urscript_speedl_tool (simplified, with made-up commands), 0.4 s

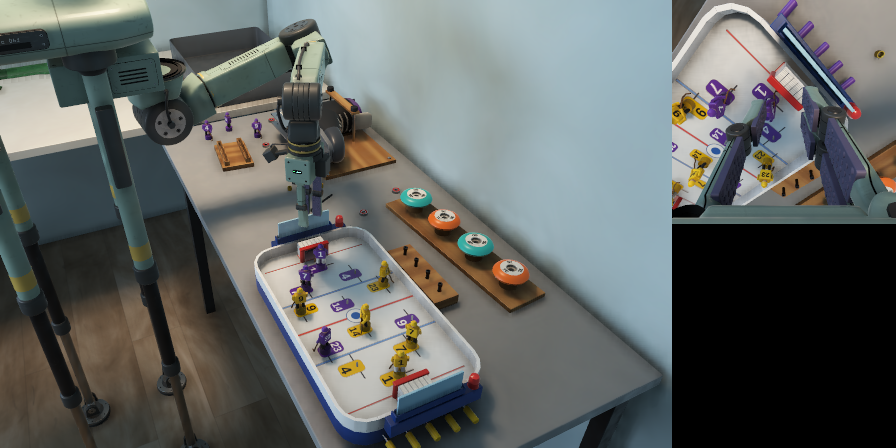R -59 688 994, 1 100 0, 31 0 95, 34. Base. Camera 1608, 0 59 81, 100 0 0

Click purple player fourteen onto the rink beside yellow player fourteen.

speedl(in_tool([0.092, 0.219, 0.019, 0.01, 0.00, 0.23]), a=5)
rq_move(182)
set_base([0.000, 0.000, 0.000])
